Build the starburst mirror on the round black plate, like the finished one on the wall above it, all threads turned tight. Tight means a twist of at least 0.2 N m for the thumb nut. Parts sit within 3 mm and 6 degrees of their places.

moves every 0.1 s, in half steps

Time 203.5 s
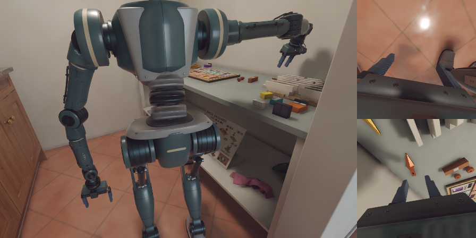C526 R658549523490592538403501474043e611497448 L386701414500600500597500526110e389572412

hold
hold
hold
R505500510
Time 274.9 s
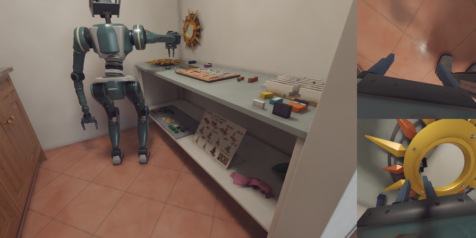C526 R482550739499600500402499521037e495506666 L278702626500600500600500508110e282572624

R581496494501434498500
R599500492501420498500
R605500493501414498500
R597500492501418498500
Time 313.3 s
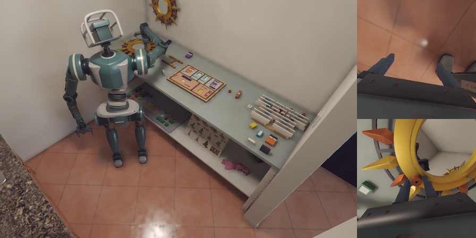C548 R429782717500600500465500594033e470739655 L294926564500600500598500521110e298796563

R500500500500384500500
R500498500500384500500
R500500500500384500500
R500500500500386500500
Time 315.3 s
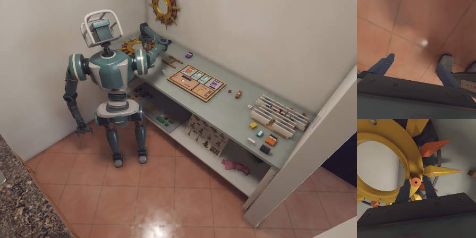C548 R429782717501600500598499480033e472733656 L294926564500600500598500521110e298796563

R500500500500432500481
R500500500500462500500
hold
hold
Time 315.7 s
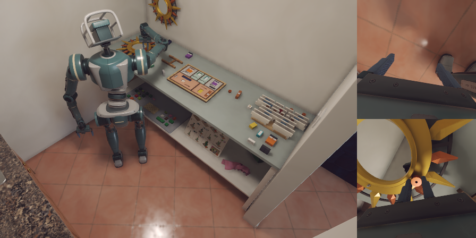C548 R429782717500600500599500512025e472733656 L294926564500600500598500521110e298796563

hold
hold
R502500501500524500500
R502500501500550500500
R502500501500580500500
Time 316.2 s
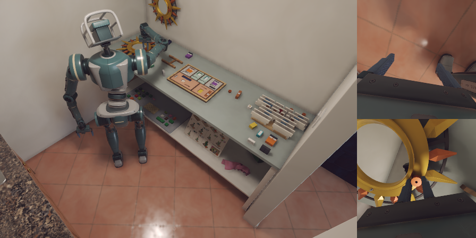C548 R429782717500600500600500496025e472733656 L294926564500600500598500521110e298796563

R502500501500604500500
R502500501499616502500
R503500500499618502500
R503500500499618502500
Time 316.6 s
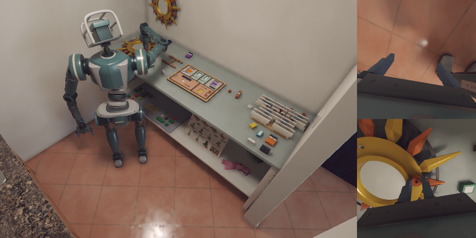C548 R429782717500600500569500427025e472734656 L294926564500600500598500522110e298796563

R503500500500618500500
R503500500500618500500
R503500500500616500500
R503500500499616502500
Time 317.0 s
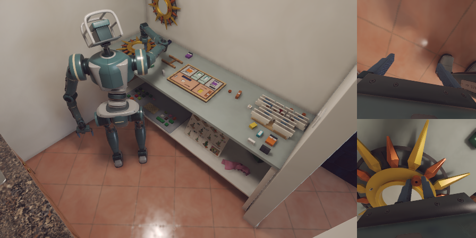C548 R429782717500600500493500400025e471735656 L294926564500600500598500521110e298796563

R503500500499618502500
R503500500499618502500
R503500500497618500500
R503500500497618500500
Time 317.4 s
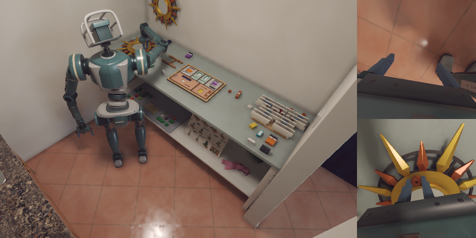C548 R429782717500600500421500438025e471736656 L294926564500600500598500521110e298796563

R503500500497618500500
R503500500499618502500
R503500500499618502500
R503500500499618502500
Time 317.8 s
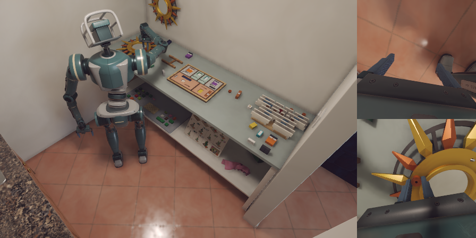C548 R429782717500600500401500517025e471737656 L294926564500600500598500521110e298796563

R503500500499618502500
R503500500499618502500
R503500500500612500500
R500500500500490500500
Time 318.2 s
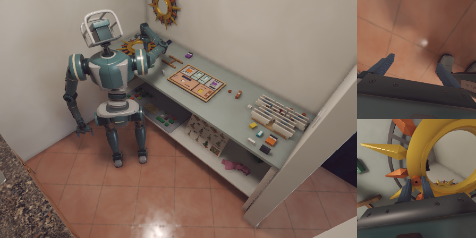C548 R429782717500600500444500583025e471738655 L294926564500600500598500521110e298796563

hold
hold
hold
hold
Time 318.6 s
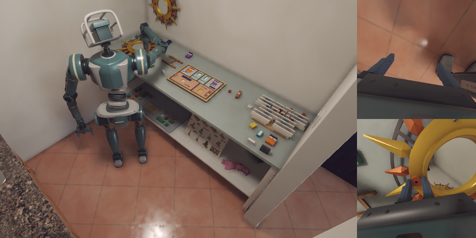C548 R429782717500600500427500568025e471738655 L294926564500600500598500521110e298796563

R500500500500512500500
R500500500500528500500
R501500498500546500500
R501500498500558500500
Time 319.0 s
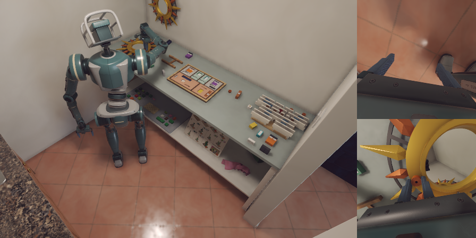C548 R429782717500600500444500583025e471738655 L294926564500600500598500521110e298796563

R501500498500564500500
R501500498500564500500
R501500498499554502500
R501500498499540502500
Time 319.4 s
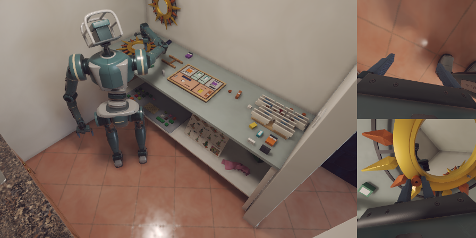C548 R429782717499600500480500598025e471739655 L294926564500600500598500522110e298796563

R501500498500522500500
R501500498500510500500
hold
hold
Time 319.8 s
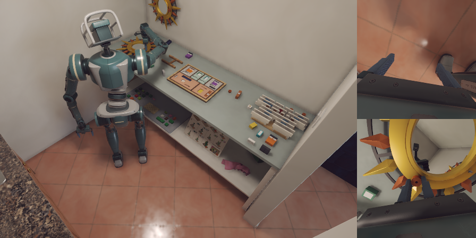C548 R429782717499600501486499599025e471739655 L294926564500600500598500521110e298796563

R503500500498502499510
hold
hold
hold
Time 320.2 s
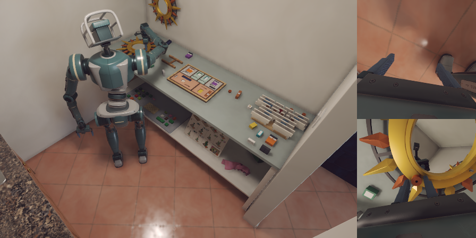C548 R430782717500600500487500599035e471739655 L294926564500600500598500521110e298796563

R498492499
R498478499
R500462500
R503450500500498500500
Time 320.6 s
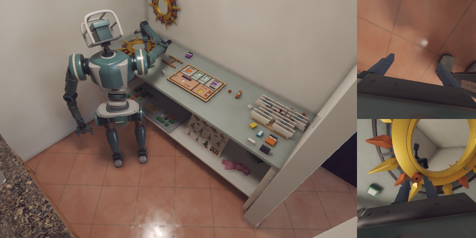C548 R429777717500600500487500599035e470737656 L294926564500600500598500521110e298796563

R518456494500488500507
R544474485500472500500
R576490475500456500500
R599498466500440500500
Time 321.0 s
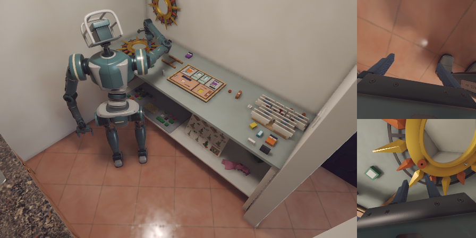C548 R441772713500600500464500593042e478735653 L294926564500600500598500521110e298796563

R614500460501430498500
R618502459501426498500
R620500460500426500500
R620500460498426499500
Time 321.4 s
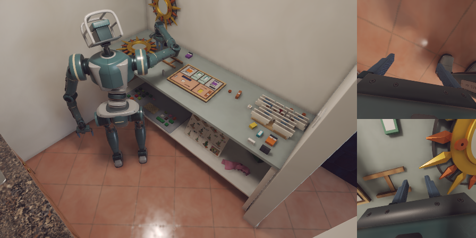C548 R465772704500600500422500562042e496734640 L294926564500600500598500521110e298796563

R619500461500426497500
R617500460501426498500
R618502459500426500500
R618500459498426499500
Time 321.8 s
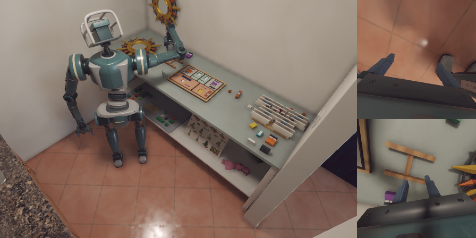C548 R490772695500600500401500514042e508732626 L294926564500600500598500521110e298796563

R619500461500426497500
R619500461501426498500
R620500460500426500500
R618500459498426499500
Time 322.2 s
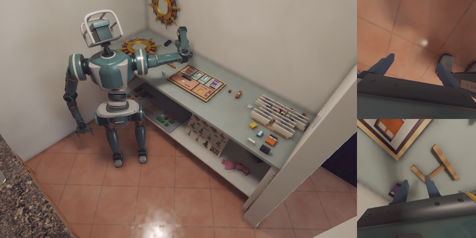C548 R515772686500600500407500462042e515728613 L294926564500600500598500521110e298796563

R617500460500426497500
R619502461501426498500
R617502460501426498500
R613500462500428497500
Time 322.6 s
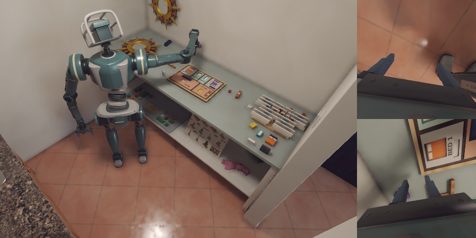C548 R539772678500600501439500421042e517726607 L294926564500600500598500521110e298796563

R595498468500440497500
R566500477500456500500
R537500487500474500500
R514500496
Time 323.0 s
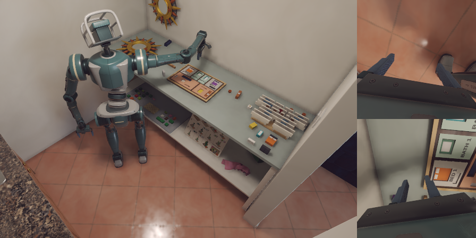C548 R552772673499600501463500407042e517726607 L294926564500600500598500521110e298796563

hold
hold
hold
hold
R499500502
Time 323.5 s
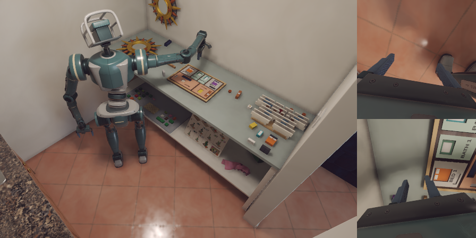C548 R552772673500600501463500407042e517726607 L294926564500600500598500521110e298796563

hold
hold
hold
B498498498
B493494493
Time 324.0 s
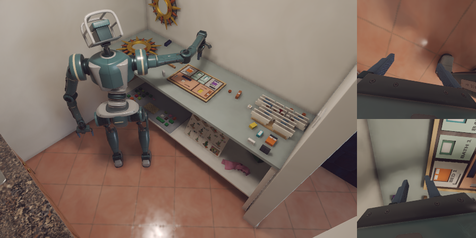C548 R552772673500600500462500407042e517726607 L294926564500600500598500521110e298796563

B486487485
R503502500 B479480476
B472474469
B467470465
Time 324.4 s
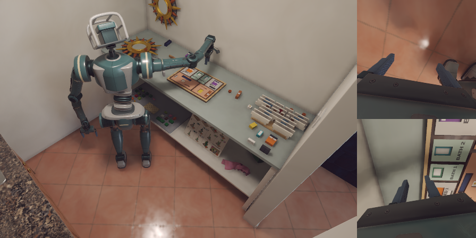C548 R571772653500600500456500410042e529726593 L306926564500600500599500514110e307796562

B464468462
B462467460
B463467460
B465468462
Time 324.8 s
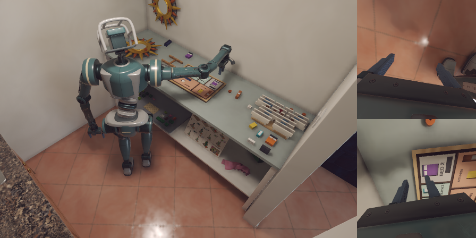C548 R597772619500600501446501416042e548726564 L323926561500600500600500502110e325796559

B469471465
B473476471
B480482478
B487489486
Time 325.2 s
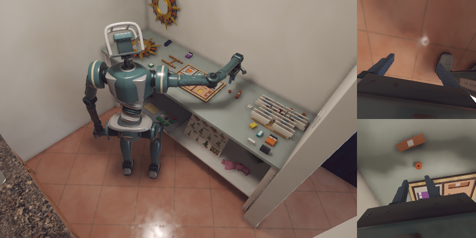C548 R613772594500600501439501421042e561726541 L335926558500600500600500495110e337796555

B495495494
hold
hold
hold
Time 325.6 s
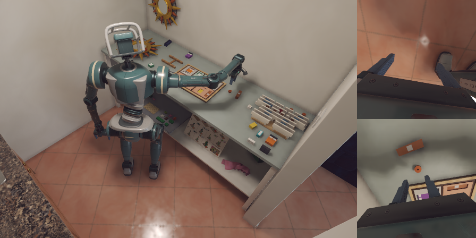C548 R613772593500600501439500421042e562726539 L335926558500600500600500494110e339796555

hold
hold
R498510496
R498524493500498500500
R498548493
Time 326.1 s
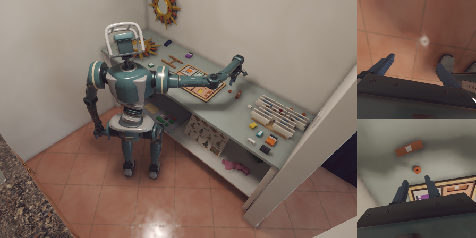C548 R613774592500600500439500421042e562726537 L336926558500600500600500494110e339796555

R500566494497498500500
R498576496
R498574499500498500500
R500556500
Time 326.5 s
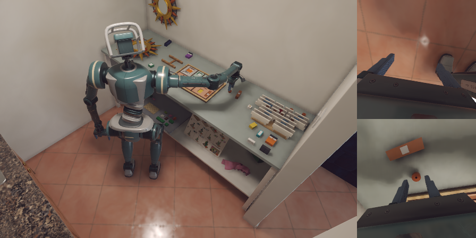C548 R613789591500600499440499420042e562727537 L336926558500600500600500494110e339796555

R501534498
R500516500
hold
hold
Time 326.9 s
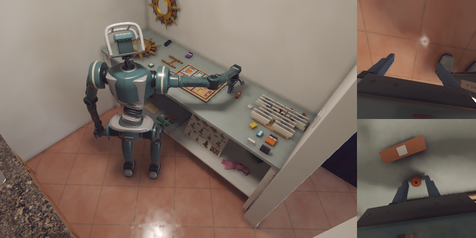C548 R613794591500600500441500420042e562728537 L336926558500600500600500494110e339796555

R500498500500500500472
hold
hold
hold
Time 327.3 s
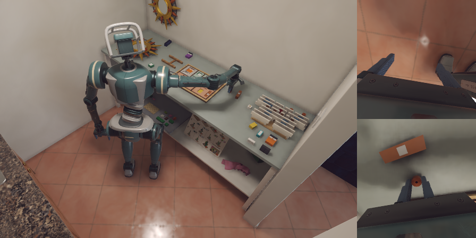C548 R613793591500600500441500420026e562728537 L336926558500600500600500494110e339796555

hold
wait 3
R500486500
R500470500
R500442500
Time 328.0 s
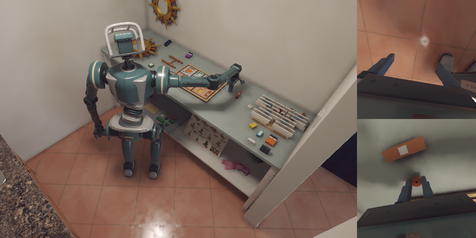C548 R613791591500600500441500420025e562728537 L336926558500600500600500494110e339796555

R500420500
R495408503500498500500
R485414511500494500500
R461438527500484500500
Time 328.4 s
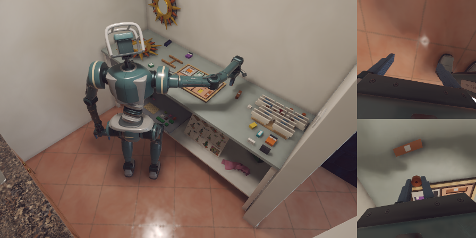C548 R612773592500600500442500419025e562726536 L336926558500600500600500494110e339796555

R439464545500472500500
R417486558500464500500
R405496566499458502500
R400502570499456502500
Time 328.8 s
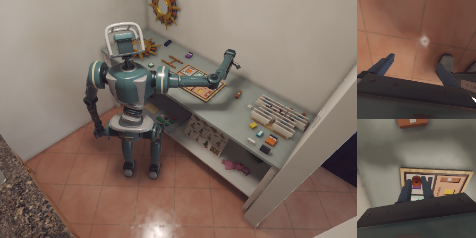C548 R596768603501600500463500407025e562726538 L336926558500600500600500494110e339796555

R401500571502456501500
R401500571502456501500
R401500571500456500500
R401500571500456500500e491512558
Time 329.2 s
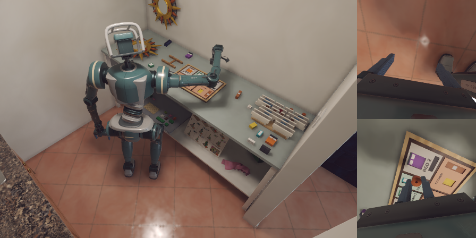C548 R575769618500600500495500400025e561730547 L336926558500600500600500494110e339796555

R401500568500458500500
R401498568502458501500
R401500571500456503500
R401500571500456500500
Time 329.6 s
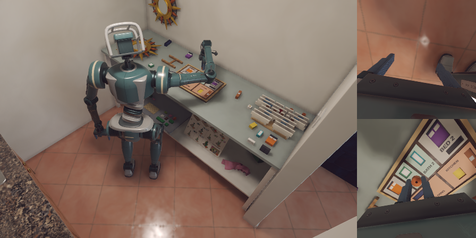C548 R555768633500600500526500403025e557732561 L335926557500600500600500494110e339796555

R402500569500456500500
R402500569500456500500
R402500569500456500500
R401500571503458500500
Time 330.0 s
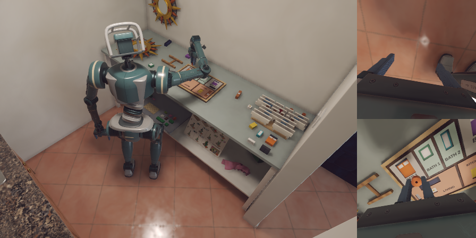C548 R534769648500600499555500417025e549735578 L336926557500600500600500494110e339796555

R401498568502458501500
R402498569500456500500
R402500569501456498500
R404500568503458500500
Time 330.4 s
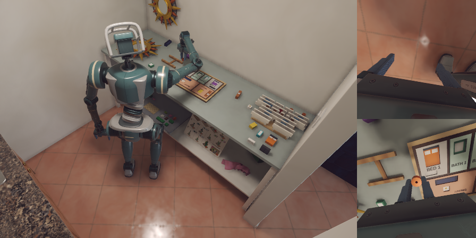C548 R514769663500600499578500438025e535734594 L336926558500600500600500494110e339796555

R412498562502462501500
R434498547500472500500
R459500531501482498500
R483500514503490500500
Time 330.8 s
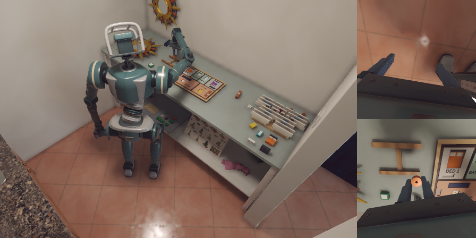C548 R499768673500600500590500456025e521731604 L336926558500600500600500494110e339796555

R495500503
hold
hold
B501501501
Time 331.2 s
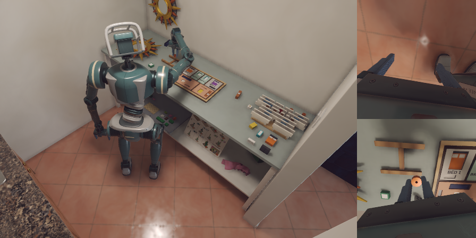C548 R499769674500600501591500458025e521731604 L335926558500600500600500494110e339796555

B503505511
B507513528
B512521546
R496500502498500499500 B515527557
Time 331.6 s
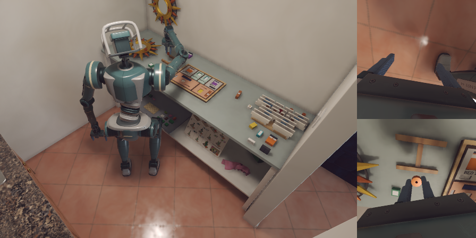C548 R479769684499600500594501466025e511731613 L327926553500600500600500503110e333796552

B516528561
B515526556
B512520543
B507512525
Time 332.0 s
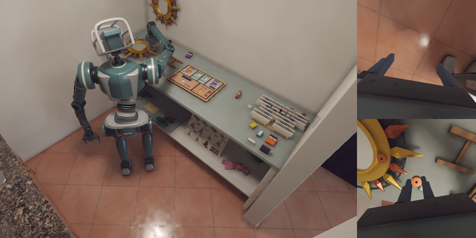C548 R445769696500600500598500481025e485731632 L315927544500600500598500518110e320796543

B504504513
B508503518
B517506535
B525510552
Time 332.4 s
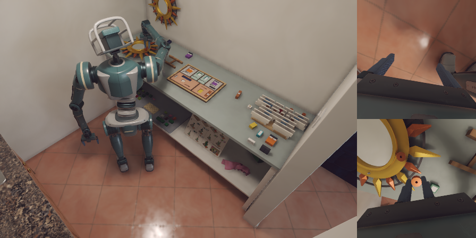C548 R431769702499600500599501488025e476731640 L311926541500600500597500525110e317796541

B530512560
B529513559
B525511551
B517507535
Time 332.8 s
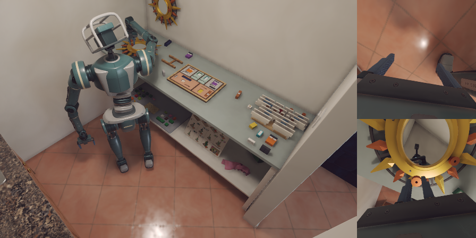C548 R396769714500600500600500504025e450731660 L305927535500600500591500541110e310796536

B507503516
hold
hold
hold
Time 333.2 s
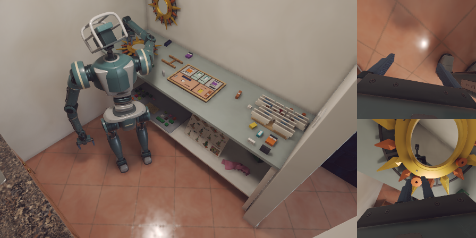C548 R394769714500600500600500505025e445731663 L304926534500600500591500542110e309796534

hold
hold
R500508503
R502520504498500499500
R500538506
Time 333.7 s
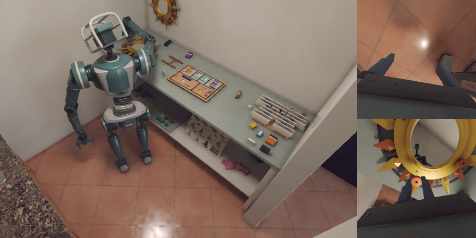C548 R394771714500600499600500505025e445731663 L304926535500600500591500542110e309796534

R499550504
R499546502
R500532500
R500514500
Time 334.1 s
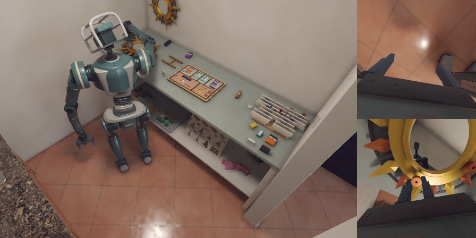C548 R394779715500600499600500505025e445735662 L304926535500600500591500542110e309796534

hold
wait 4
R503498500
hold
hold
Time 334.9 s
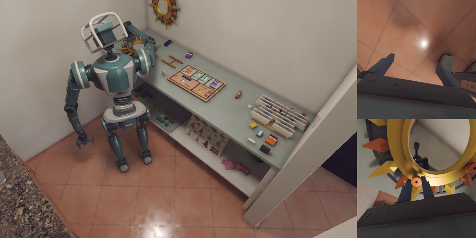C548 R394780715500600499600500505025e446735662 L304926535500600500591500542110e309796534

hold
hold
R500502500498500499500
hold
R497502500
